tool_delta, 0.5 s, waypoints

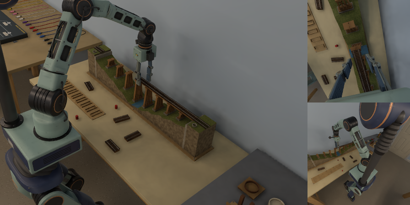R 6 941 1414, 1 100 0, 76 -1 65, 53. Base. Camera 1112, 4 61 79, 100 -6 0

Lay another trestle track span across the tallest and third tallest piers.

R487452471500499500495 B500500500
